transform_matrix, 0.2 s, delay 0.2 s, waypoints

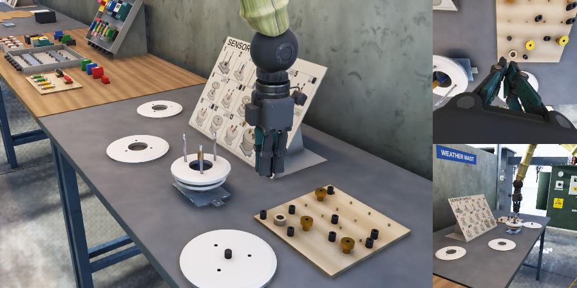R 590 -522 138, -1 -2 -100, -67 -74 3, 7. Camera -136 -812 555, 78 44 -43, 49 -87 0
matrix: 0.743 -0.670 -0.014 0.590 -0.670 -0.742 -0.024 -0.522 0.006 0.027 -1.000 0.138; gripper: 0.007

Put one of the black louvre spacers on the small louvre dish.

matrix: 0.769 -0.639 -0.020 0.650 -0.640 -0.768 -0.029 -0.384 0.003 0.035 -0.999 0.188; gripper: 0.000
